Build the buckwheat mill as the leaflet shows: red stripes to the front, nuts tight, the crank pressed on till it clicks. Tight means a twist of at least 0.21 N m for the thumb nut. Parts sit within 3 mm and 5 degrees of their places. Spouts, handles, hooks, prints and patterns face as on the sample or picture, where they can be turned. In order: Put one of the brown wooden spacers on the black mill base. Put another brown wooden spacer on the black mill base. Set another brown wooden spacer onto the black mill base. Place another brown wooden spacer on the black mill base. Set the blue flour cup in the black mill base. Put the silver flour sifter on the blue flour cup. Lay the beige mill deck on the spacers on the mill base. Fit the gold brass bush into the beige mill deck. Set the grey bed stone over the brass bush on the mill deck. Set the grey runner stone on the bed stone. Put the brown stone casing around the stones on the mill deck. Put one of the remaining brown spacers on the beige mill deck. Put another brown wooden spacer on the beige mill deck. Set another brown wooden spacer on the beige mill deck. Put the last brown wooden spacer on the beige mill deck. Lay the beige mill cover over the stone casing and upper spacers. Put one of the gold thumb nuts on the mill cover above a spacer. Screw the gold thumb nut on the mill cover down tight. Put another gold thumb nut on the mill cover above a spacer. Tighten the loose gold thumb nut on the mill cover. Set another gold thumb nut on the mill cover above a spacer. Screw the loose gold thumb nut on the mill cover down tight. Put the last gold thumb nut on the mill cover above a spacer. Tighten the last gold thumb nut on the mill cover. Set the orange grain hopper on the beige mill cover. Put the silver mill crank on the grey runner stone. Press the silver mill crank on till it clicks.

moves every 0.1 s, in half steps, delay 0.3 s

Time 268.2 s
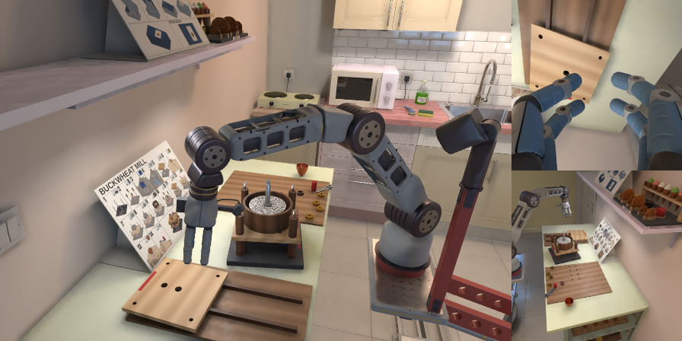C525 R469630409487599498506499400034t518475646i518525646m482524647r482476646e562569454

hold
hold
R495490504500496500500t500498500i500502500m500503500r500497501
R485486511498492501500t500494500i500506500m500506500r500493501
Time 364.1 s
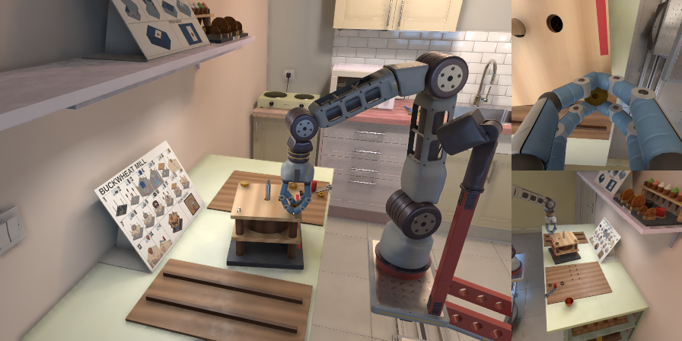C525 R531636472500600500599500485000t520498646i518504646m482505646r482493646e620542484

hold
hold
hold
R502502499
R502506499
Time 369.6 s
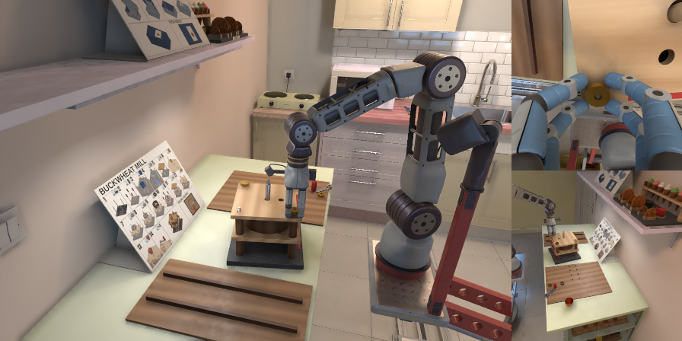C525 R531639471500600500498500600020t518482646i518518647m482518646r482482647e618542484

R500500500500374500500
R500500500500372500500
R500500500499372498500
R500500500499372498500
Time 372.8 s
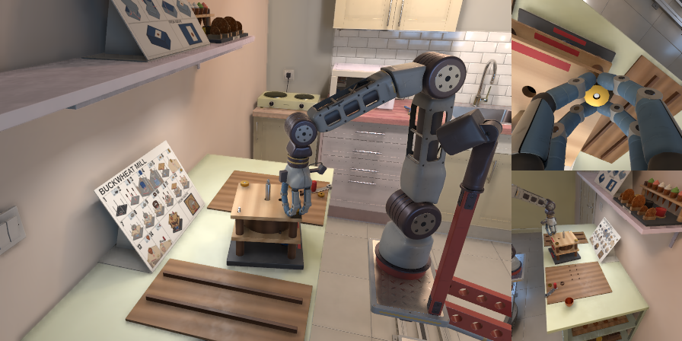C525 R531639472500600500525500403000t519494645i518507645m482505645r482494645e618542484

R500498500500626500500
R499498498500628500500
R499498498498628501500
R501498497498628501500
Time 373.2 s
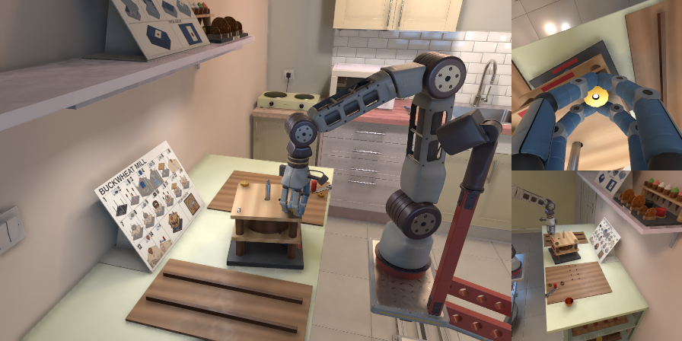C525 R531639472500600500440500420000t520496645i518506645m482505645r482494645e618542484

R501498497498628501500
R501498497500628500500
R499496498500628500500
R498496496498628501500
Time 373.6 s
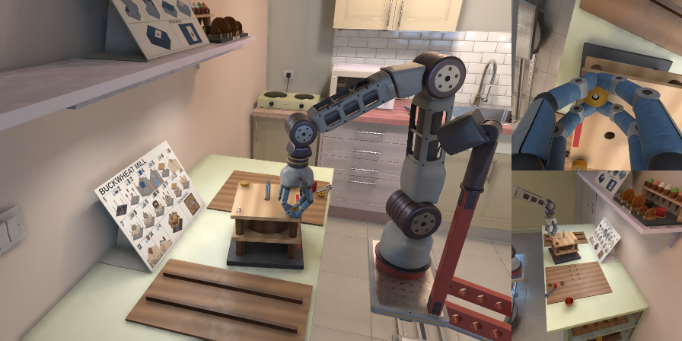C525 R531639472500600500400500496000t520496645i518506645m482505645r482494645e618542484

R498496496498626501500t499509495i500485492m500484492r500518491
R498496496498626501500
R498496496500628500500
R498496496501628502500
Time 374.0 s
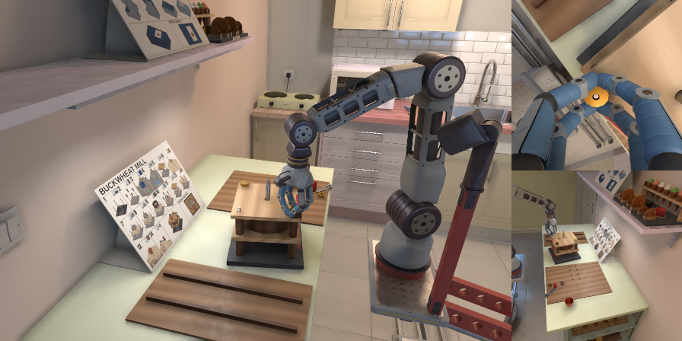C525 R531639472501600501435500576000t520496644i518506645m482505645r482494645e618542484

R498496496501628502500
R498496496499628503500t499508496
R496496497498628501500t499503498i500491495m500490495r500510495
R496496497500618500500t499493501i500502499m500502499r500498499
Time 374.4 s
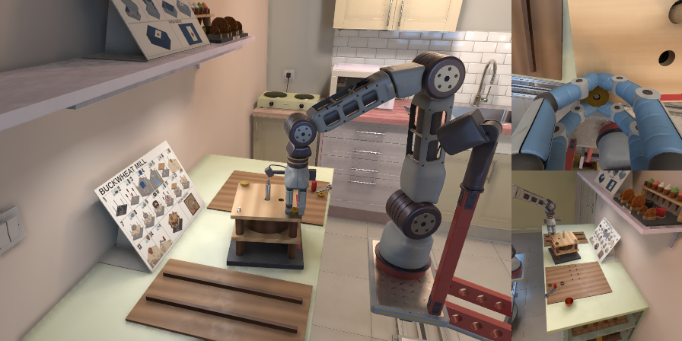C525 R531639472501600500518499598000t520497644i518506645m482506645r482495645e618542484

R497496499500578500500t499487502i500510501m500510501r500489501
R499496498501532502500t499486502i500510501m500510501r500487501
Rt499489502i500510502m500510502r500487502
Rt500497501i500507501m500505501r500494501
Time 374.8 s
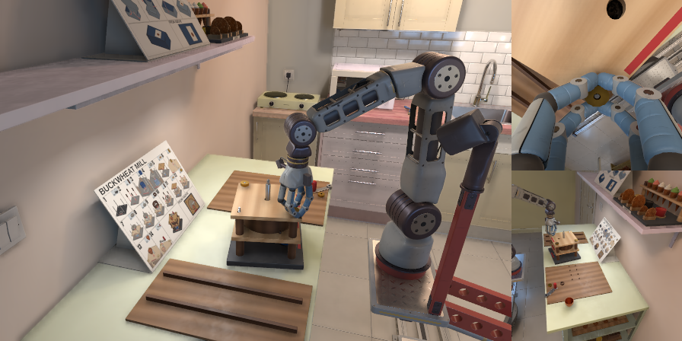C525 R531639472501600500587499549000t520495644i518508645m482507645r482495645e618542484

R500502500500492500500i500502500r500499500
R500500500500450500500i500499500m500499500r500501500
R500500500500404500500t500501500m500499500
R500500500500378500500
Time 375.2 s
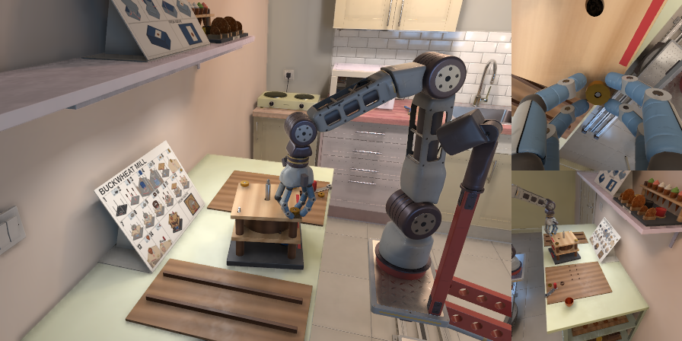C525 R531639471500600500593500536022t518481647i518519647m482518647r482481646e618542484

R500500500500374500500
R500500500500374500500
R500500500500374500500
R500500500500372500500
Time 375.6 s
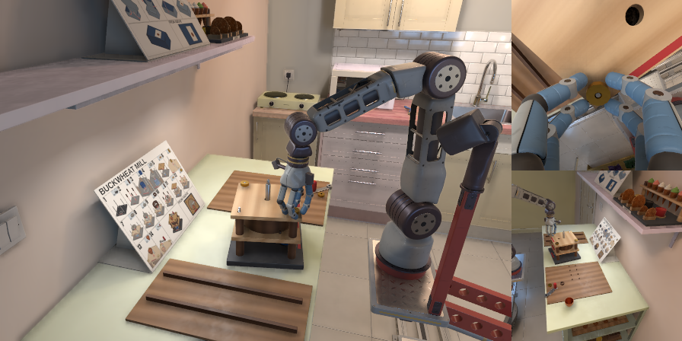C525 R531639471500600500560500580020t519482647i518518647m482517647r482482646e618542484

R500500500500372500500
R500500500500372500500
R500500500500374500500
R500500500500374500500
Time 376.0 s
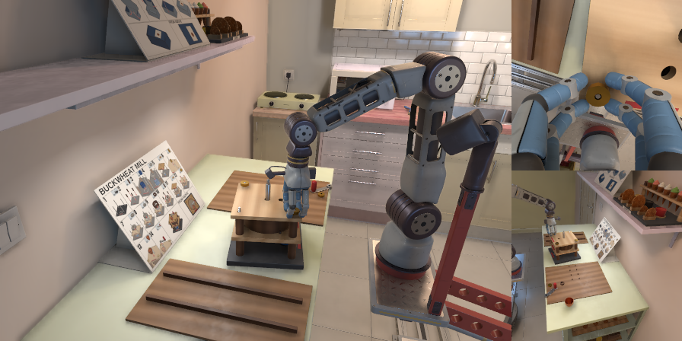C525 R531639471500600500476500597020t519482647i518518647m482517647r482482646e618542484

R500500500500372500500
R500500500500372500500
R500500500500372500500
R500500500500374500500
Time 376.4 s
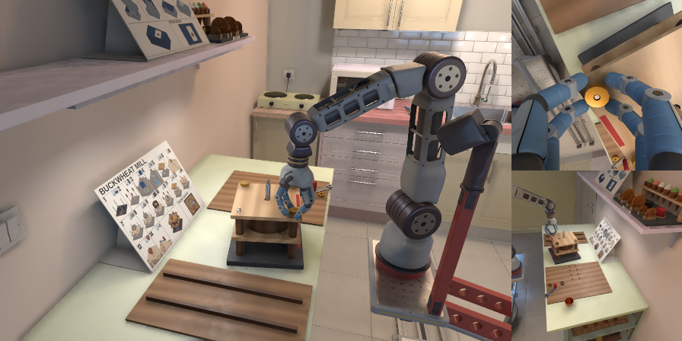C525 R531639471500600500409500542020t519482647i518518647m482517647r482482646e618542484

R500500500500374500500
R500500500500372500500
R500500500500372500500
R500500500500374500500
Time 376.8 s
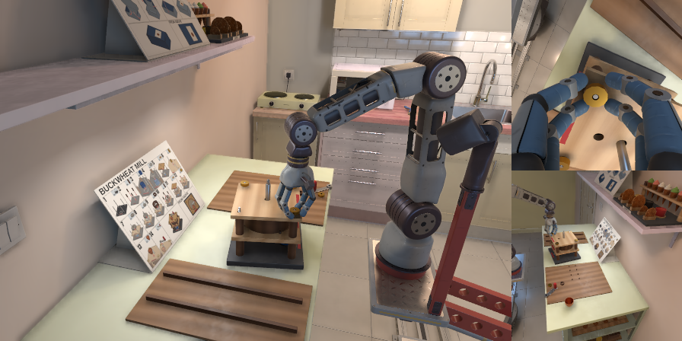C525 R531639471500600500411500455020t519482647i518518647m482517647r482482646e619542484

R500500500502374499500
R500500500502372499500
R500500500500372500500
R498500501500372500500
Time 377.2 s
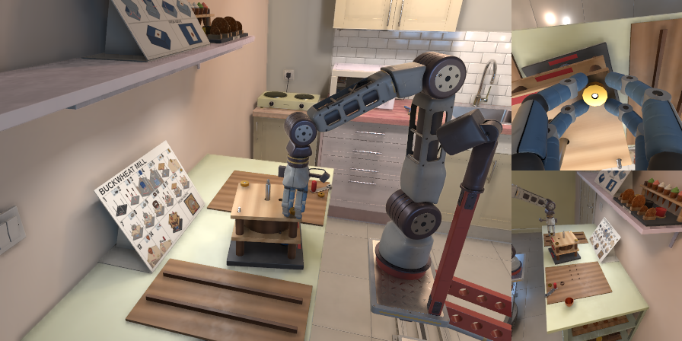C525 R531639471500600499479500402020t519482647i518518647m482517647r482482646e618542484

R500500500500374500500t500502500i500498500m500498500r500501500
R500500500500374500500t500506500i500495500m500495500r500505500
R500500500500380500500i500495500m500495500
R500500500500422500500t500506500i500494500m500495500r500505500
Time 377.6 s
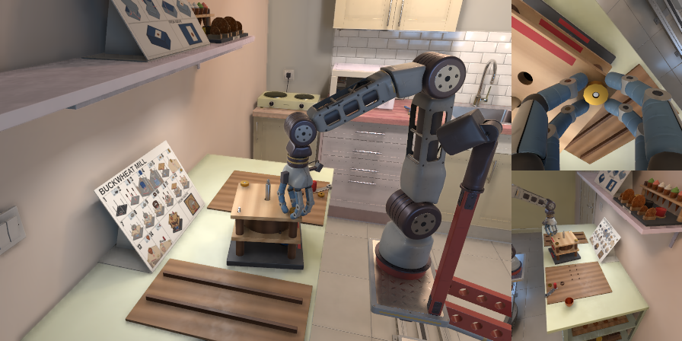C525 R531639472500600500563500423020t519482647i518518647m482517647r482482646e618542484

R500500500500468500500t500499500i500494500m500495500r500505500
Ri500499500m500495500r500505500
Ri500500499m500494500r500505500
R500500500500508500500m500500499r500505500
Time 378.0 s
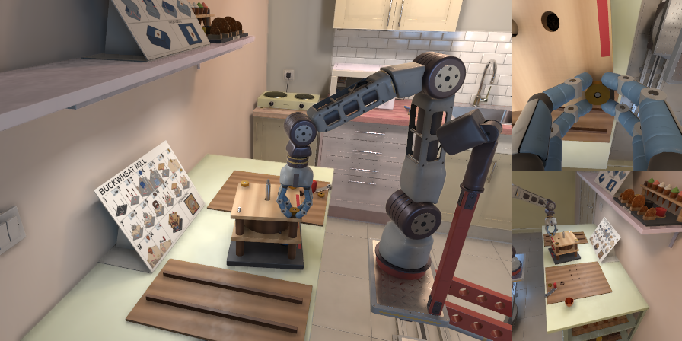C525 R531639472500600500599500488010t519488647i518514647m482512647r482487646e618542484

R500500500500550500500r500505500
R500502500500596500500t500506498i500491497m500491496r500507497
R500502500500622500500t500511495i500484494m500483493r500513493
R500500500500626500500t500515493i500480491m500479490r500517490
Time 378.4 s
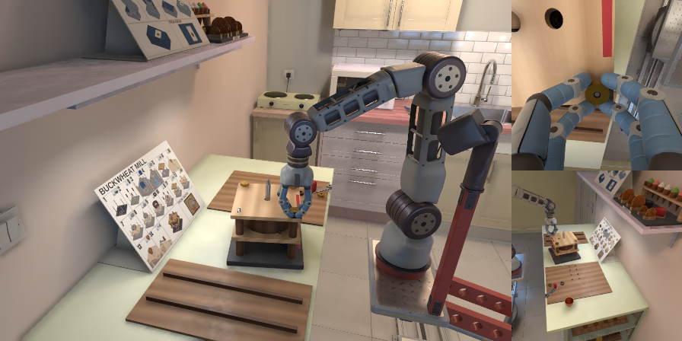C525 R531639471500600500599500489011t519486647i518513647m482509647r482491647e618542484

R498498501500628500500
R498498501500628500500m500484492
R500498500500628500500t499510496i500484492
R500498500501628502500
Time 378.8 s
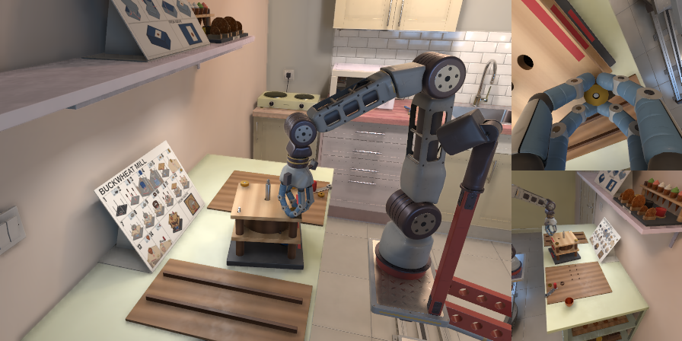C525 R531639472501600500565500424000t519491645i518507645m482504645r482496645e618542484

R500498500500628500500i500484492
R500498500500628500500
R502498499500628500500
R502498499500626500500
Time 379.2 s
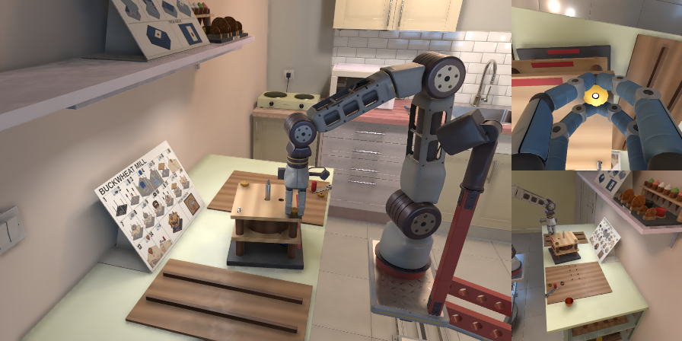C525 R531639472500600500481500402000t519492645i518507645m482503645r482497645e618542484

R501498497500626500500
R501498497500628500500
R501498497500628500500
R501498497500628500500
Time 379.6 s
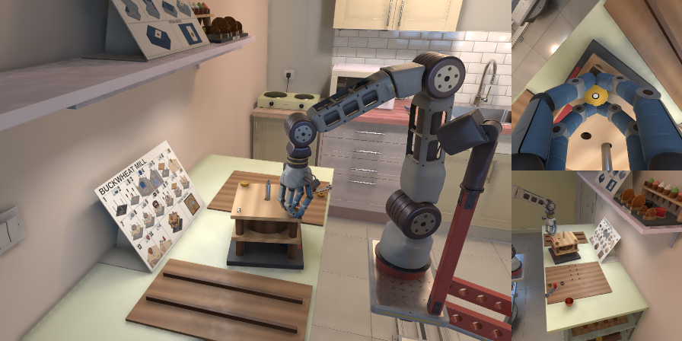C525 R531639472500600500411500454000t519492645i518506645m482503645r482497645e618542484

R500498496501628502500
R500496496501628502500
R500496496499628503500
R498498496498628501500t499510495i500483492m500483491r500516492
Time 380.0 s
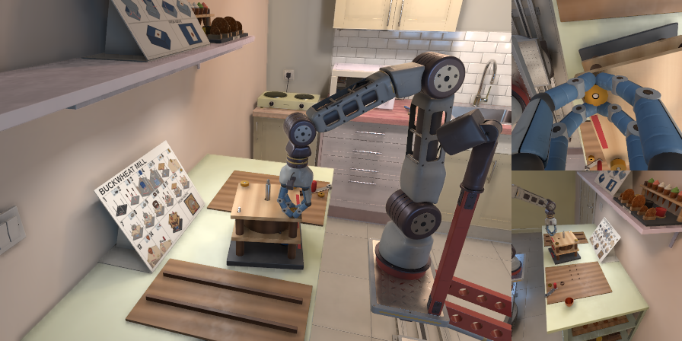C525 R531639472501600500408501540000t519492645i518506645m482503645r482497645e618542484

R497496495500626500500
R496496495500626500500
R496498497501628502500
R496498497499628503500m500483491
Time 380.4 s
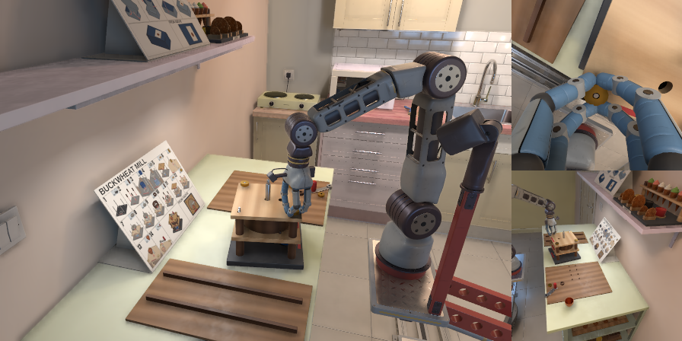C525 R531639472500600500474500597000t519493645i518507645m482503645r482497645e619542484

R496496497498628501500t499505497i500489494m500490494r500508494
R496496497500620500500t499497500i500501499m500503499r500495499
R496498497500578500500t499491501i500509501m500513501r500486501
Rt499490502i500510501m500514502r500485502
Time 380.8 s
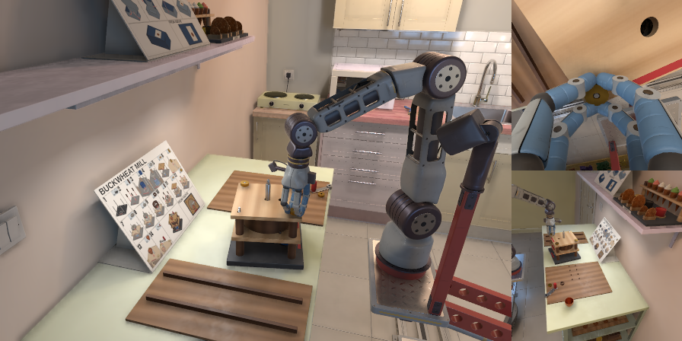C525 R531639472500600500559500581000t519493645i518507646m482503645r482498645e619542484

R500498500500506500500t500491502i500509501m500513502r500486503
Rt500497501i500507501m500506501r500494501
R500500500i500503500m500501500r500499500
R500500500500490500500i500499500
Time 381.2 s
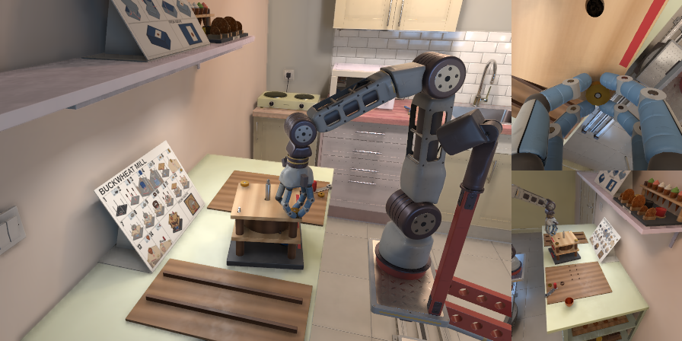C525 R531639471500600500593500536013t518485646i518514646m482513646r482487646e618542484

R500500500500450500500t500501500r500501500
R500500500500404500500m500499500r500501500
R500500500500378500500
R500500500500374500500
